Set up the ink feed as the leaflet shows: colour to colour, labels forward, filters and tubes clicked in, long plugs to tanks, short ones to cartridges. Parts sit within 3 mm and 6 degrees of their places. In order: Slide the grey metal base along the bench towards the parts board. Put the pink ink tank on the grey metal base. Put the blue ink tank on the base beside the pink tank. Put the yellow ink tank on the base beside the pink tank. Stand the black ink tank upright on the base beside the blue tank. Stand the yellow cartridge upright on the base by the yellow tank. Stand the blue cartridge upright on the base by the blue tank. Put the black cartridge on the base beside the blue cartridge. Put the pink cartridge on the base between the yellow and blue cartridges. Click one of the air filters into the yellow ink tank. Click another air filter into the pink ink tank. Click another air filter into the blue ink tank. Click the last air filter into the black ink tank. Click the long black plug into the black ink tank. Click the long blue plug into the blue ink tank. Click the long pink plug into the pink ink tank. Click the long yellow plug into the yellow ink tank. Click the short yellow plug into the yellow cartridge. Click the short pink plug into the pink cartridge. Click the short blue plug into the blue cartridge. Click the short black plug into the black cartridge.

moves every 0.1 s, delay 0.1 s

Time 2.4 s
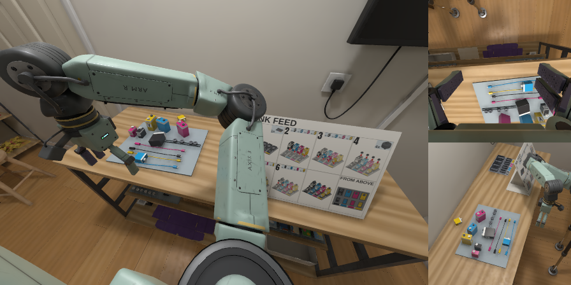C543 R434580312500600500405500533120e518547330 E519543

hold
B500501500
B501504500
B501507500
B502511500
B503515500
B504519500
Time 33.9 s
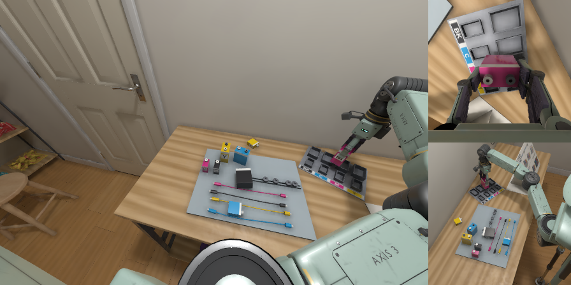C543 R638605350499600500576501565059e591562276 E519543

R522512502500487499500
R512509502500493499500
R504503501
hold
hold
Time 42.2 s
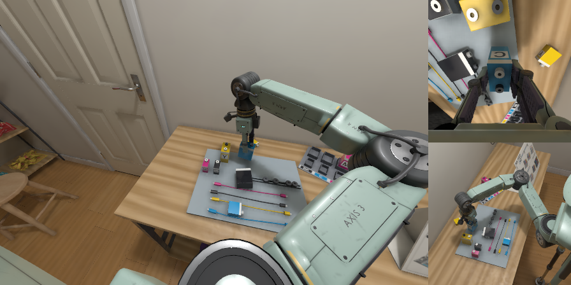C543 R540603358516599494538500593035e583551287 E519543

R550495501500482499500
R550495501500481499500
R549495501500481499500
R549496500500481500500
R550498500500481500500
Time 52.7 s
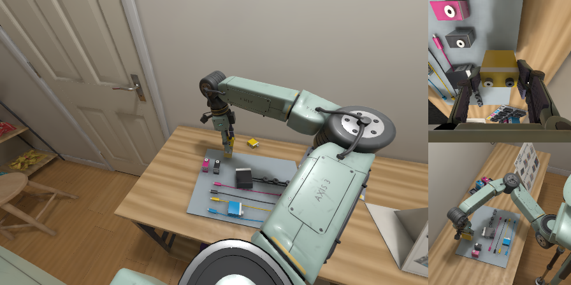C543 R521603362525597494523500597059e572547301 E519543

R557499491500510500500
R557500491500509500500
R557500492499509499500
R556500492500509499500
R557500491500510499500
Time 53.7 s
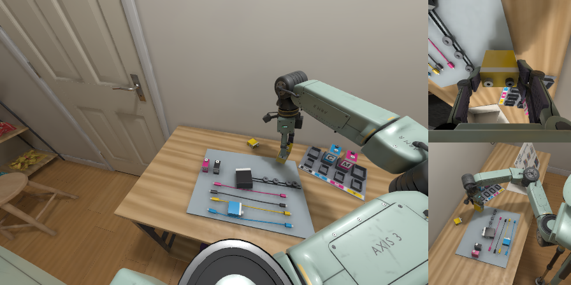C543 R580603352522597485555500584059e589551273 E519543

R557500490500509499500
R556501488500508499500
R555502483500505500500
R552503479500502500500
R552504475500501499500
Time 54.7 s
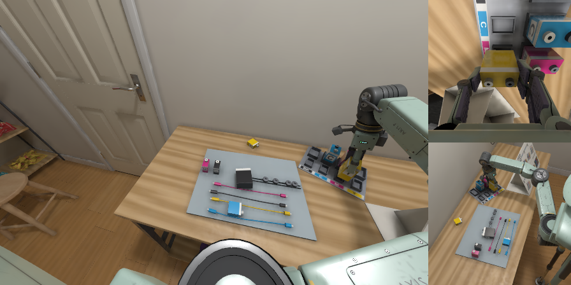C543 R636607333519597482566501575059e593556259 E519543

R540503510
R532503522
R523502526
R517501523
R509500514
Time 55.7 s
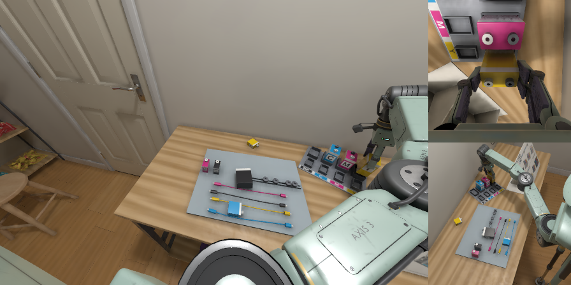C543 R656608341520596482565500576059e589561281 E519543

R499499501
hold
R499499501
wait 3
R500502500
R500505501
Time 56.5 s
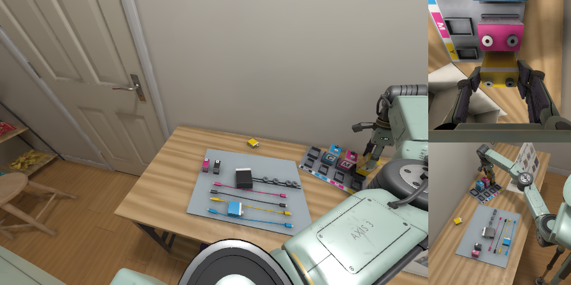C543 R656608342520596482565500576059e588561282 E519543

R500508501
R500509500
R500510500
R500511500
R499508500
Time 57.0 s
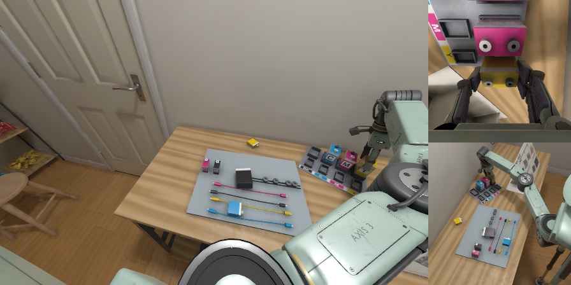C543 R656614342520596482565500576059e589563281 E519543

R499505500501500500500
hold
hold
hold
R500501501500500500510
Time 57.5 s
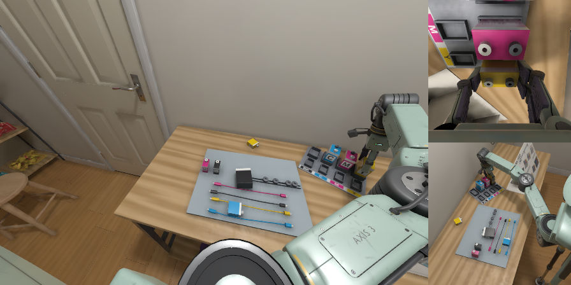C543 R656615342520596483565500576059e590564280 E519543

R500501501500500500509
hold
hold
hold
hold
R500496500
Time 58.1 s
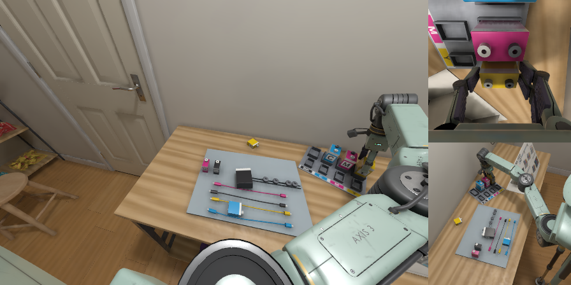C543 R656615342520596483565500576068e590564280 E519543

R500489500
R500481500
R500475500
R500476500
R500481500
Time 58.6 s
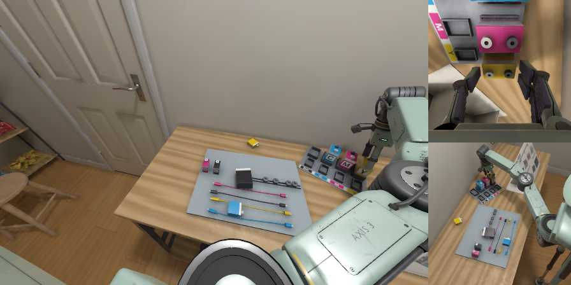C543 R656607342520596483565500576068e588560282 E519543

R500489499
R500495500
R500499500
hold
hold
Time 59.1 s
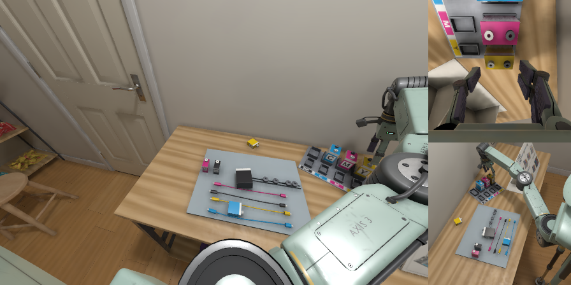C543 R656602342520596483565500576068e587558283 E519543

hold
hold
R501500499
hold
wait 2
R486497500500503500506
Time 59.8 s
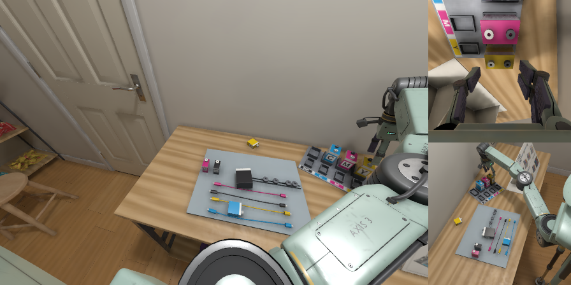C543 R656602342520596483565500576068e587558283 E519543

R470493499500507499500
R457491497500509498500
R449492496499511497500e507490471
R445495497499512497500
R444498497499512498500
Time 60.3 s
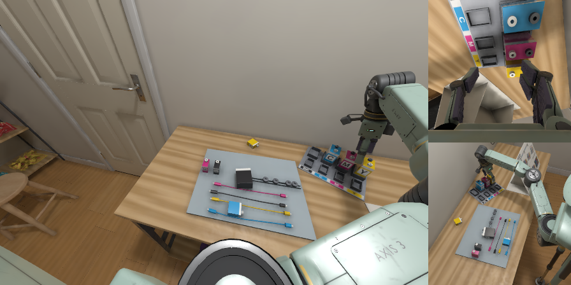C543 R634599341522595479577496564074e591553269 E519543

R444499496499512498500
R445500496499512498500
R443500497499513498500
R444501497498513499500
R444502497498512499500
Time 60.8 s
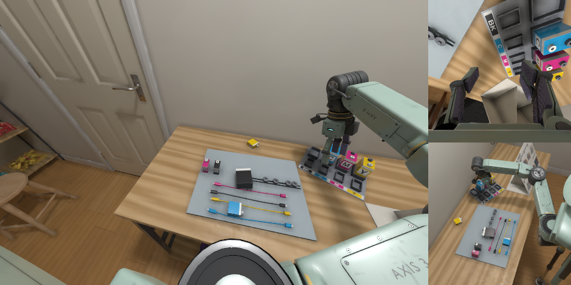C543 R605599339522594473588493546074e590549265 E519543

R443503497498512499500
R443503497498512498500
R443504497498512498500
R444505497498512498500
R444505497497513499500
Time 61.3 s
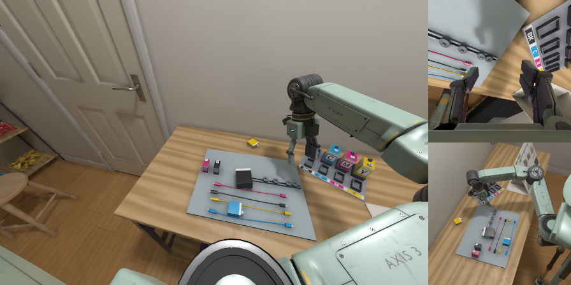C543 R576601337520592466596489527074e588547271 E519543

R444506497497513499500
R443507498498512499500
R443507498498512498500
R445507497497512498500
R450508497497511499500
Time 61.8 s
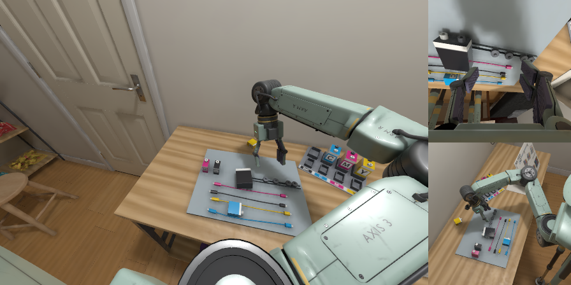C543 R547605336515590458599486506074e582544283 E519543

R458508498498509500500
R465508498499507500500
R475508499499505500500
R486506499499503500500
hold
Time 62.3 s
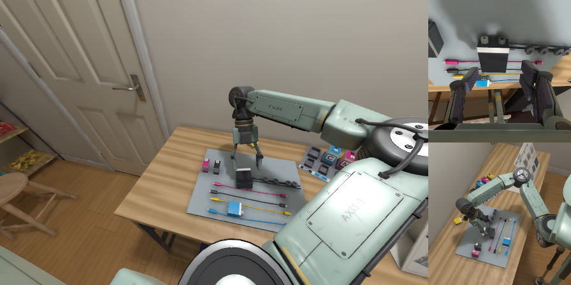C543 R531609335512588454599485496074e578545291 E519543

hold
hold
R500506501500501500500
R500513501500502499500
R500521501
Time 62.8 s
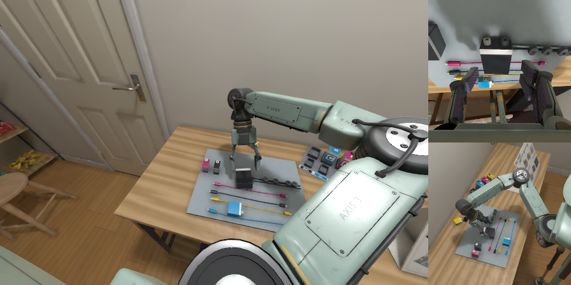C543 R531611335511588454599484494074e578546291 E519543

R500526500500500499500
R500524500
R500518500
R500511500
R500505500
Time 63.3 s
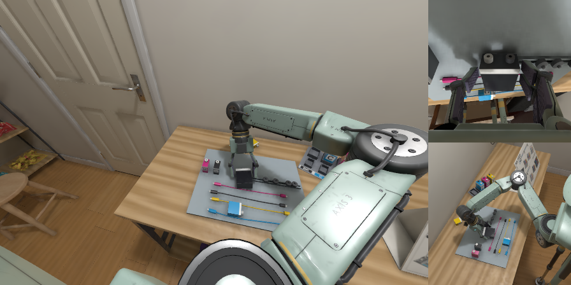C543 R531622335512588454598483494074e579551293 E519543

hold
R500500500
R500500500500500500477
hold
hold
hold
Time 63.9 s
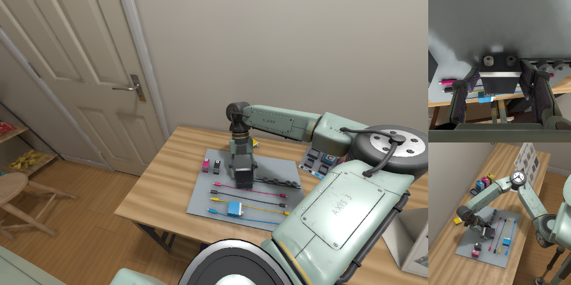C543 R531622335512588454598483494063e579551293 E519543

hold
hold
hold
hold
hold
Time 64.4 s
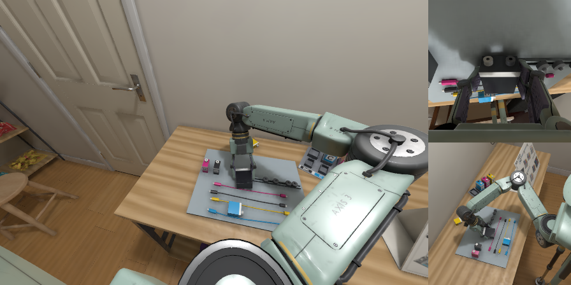C543 R531622335512588454598483494059e579551293 E519543

hold
R501488501502500500500
R502476502504499500500
R505475503510497500500
R507482505515495501500
R508489507517495501500
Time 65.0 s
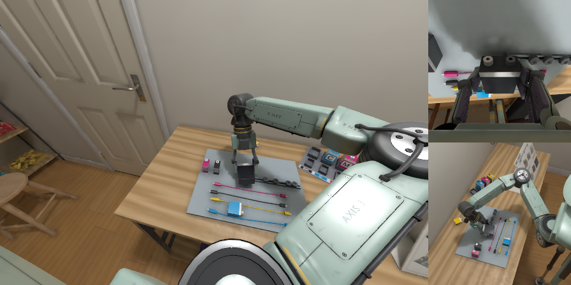C543 R533614336513593467599485496059e581545286 E519543

R508493507517495501500e513500472
R508496507518494502500e518515473
R508497507518494502500e520522473
R508497507518494502500
R508497506518495502500
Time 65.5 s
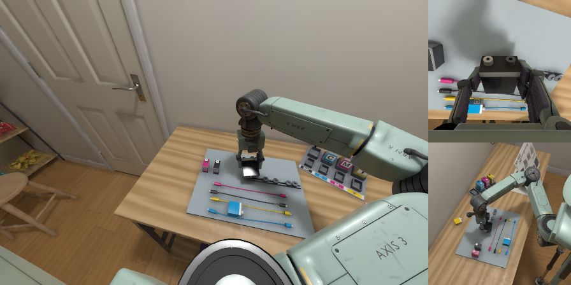C543 R537611340512599500599488502059e589550272 E519543

R508497507518495503500
R508498507518494503500
R508499507518494503500
R508499507518494504500
R508499507518494504500
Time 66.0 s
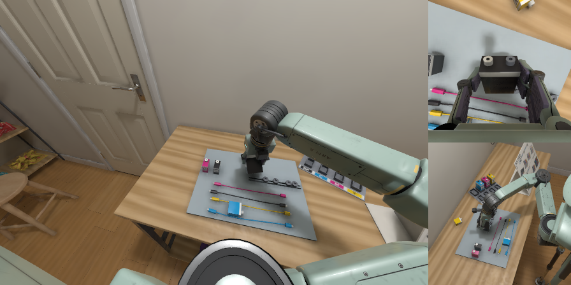C543 R541610344505594533599492509059e595560254 E519543

R508500507519495504500
R507501506518495504500
R508502506518494505500
R508502506517494505500
R508502506518494505500
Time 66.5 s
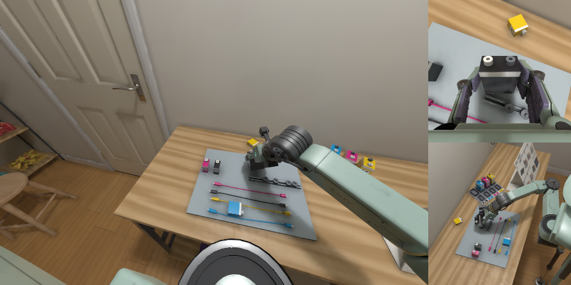C543 R545611347493579561598495517059e597579235 E519543

R507502506518495506500
R507502506518495506500
R508502506517494506500
R508502506517494506500
R507502505517495506500
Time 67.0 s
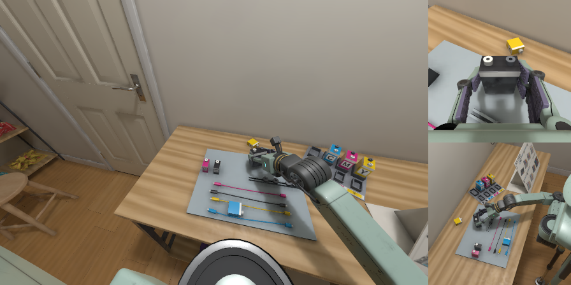C543 R549612351478554581596499526059e590604218 E519543

R506501505515495506500
R504500503509497504500
R502500501
hold
R500500500500500500500
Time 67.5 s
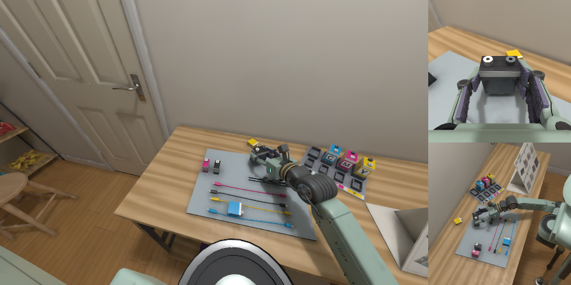C543 R551612352472541587595500531059e585614214 E519543

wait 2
R500502499
R500504499
R500505499499500499500
R500506500
R500506500
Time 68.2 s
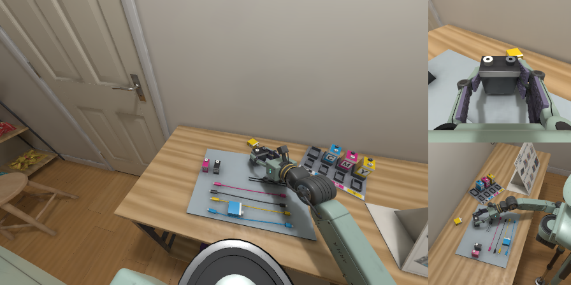C543 R551614352472542587595500531059e585614214 E519543

R500506500
R500505499
R500504500
R500502500
hold
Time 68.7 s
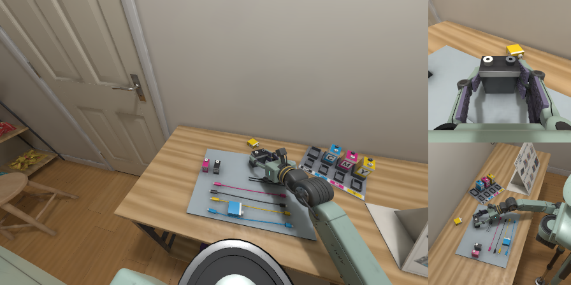C543 R551617352472542587595500531059e584616213 E519543

hold
R500501500500500500510
R500501500500500500509
hold
hold
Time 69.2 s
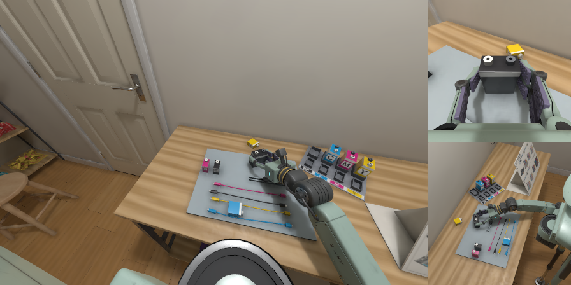C543 R551617352472542587595500530069e584616213 E519543

R500494500
R500485500
R500474500
R500466500
R500467500
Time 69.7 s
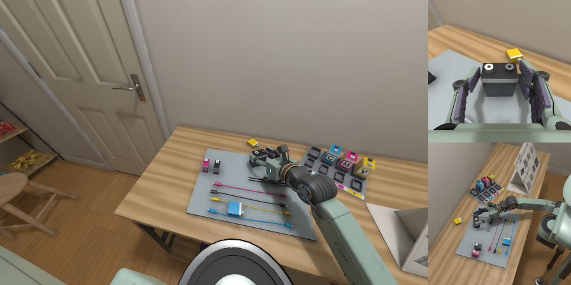C543 R551609352472542587595500530069e587610215 E519543

R500474500
R500485500
R500493500
R500498500500500500500
hold
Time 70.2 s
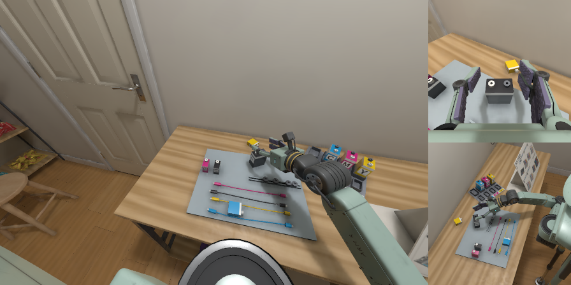C543 R551600352472542586595500531069e589605216 E519543

hold
R500500501497495495482
R499499501495490489500
R499498501493487487500
R498499500493487487500
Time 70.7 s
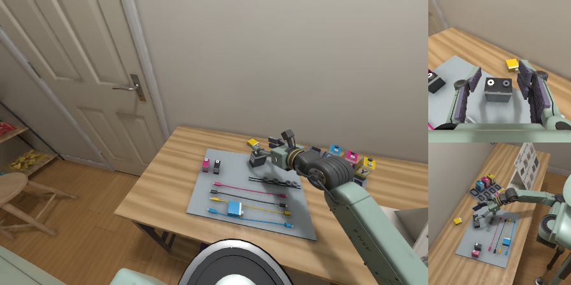C543 R551600352469549582592492539059e592598220 E519543

R498499500493487486500
R499499501493488486500
R499499501493488486500
R499499501493487486500
R499499501493487487500
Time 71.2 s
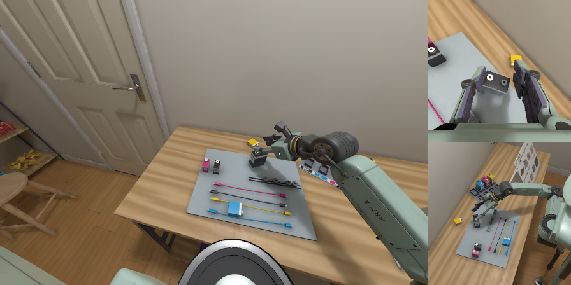C543 R550599352467567566576478561051e596585230 E519543

R499498501493488487500
R499498500493488486500
R499499500493487486500
R499500500493488487500
R499500501493488486500
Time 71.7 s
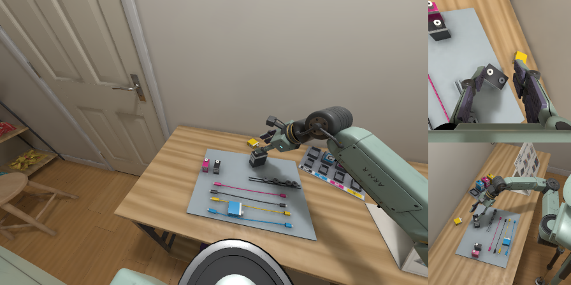C543 R550598352471582550553471579051e597573242 E519543

R499500501493487486500
R500501501493487487500
R500502500493488486500
R500502500493488486500
R499502501493487486500
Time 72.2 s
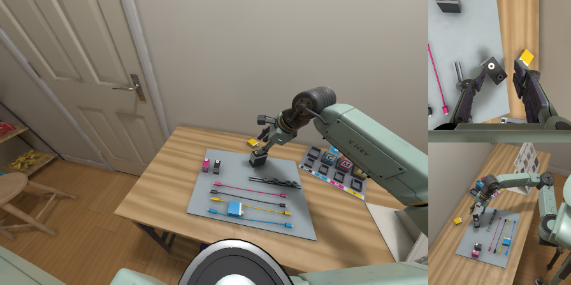C543 R549599353484593533526471592051e596561253 E519543

R499503501493487486500
R499503501493488486500
R500502501493488486500
R500502501494488487500
R500502500493487487500
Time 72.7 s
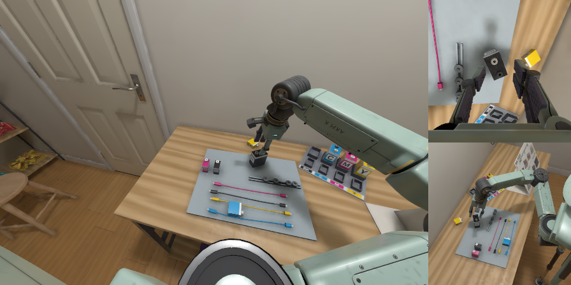C543 R549600353502598519498481598051e592552264 E519543

R500502500493487486500
R500502501493488486500
R500502501493488486500
R500501501494489488500
R499500501497493493500
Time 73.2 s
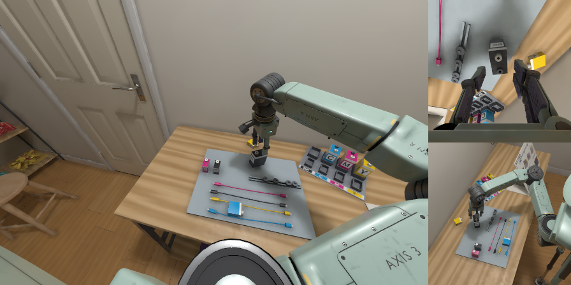C543 R549601353523597510473497596051e586545274 E519543

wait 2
R501500500500500500500
hold
R500501500
R500506500
R500513500
